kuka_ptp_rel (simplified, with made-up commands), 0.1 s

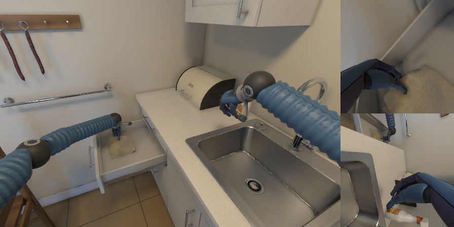R joints 110 43 -85 90 81 -59 -22, 909 -206 1087, 47 -24 -85, 45 89 0, 18, tips 15 25 144, 23 58 142, 6 58 142, -11 58 138. L joints 88 33 -97 38 63 -59 62, 1023 550 650, -8 -2 -100, -70 -71 7, 8, tips 15 -30 144, 23 -53 142, 6 -53 142, -11 -54 138. Torso joints 245. Camera 241 -167 1457, 80 31 -51, 36 -93 0

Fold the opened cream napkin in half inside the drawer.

R: GRIP(17.5)
L: PTP_REL {A1 0.19, A2 0.49, A3 -0.78, A4 1.35, A5 -2.02, A6 0.52, A7 2.16}
L: GRIP(13.0)
L: SET_index({index_x 0.2, index_y -1.4, index_z 0.1})
L: SET_middle({middle_x 0.0, middle_y -1.2, middle_z 0.2})
L: SET_ring({ring_x 0.0, ring_y -1.6, ring_z 0.0})
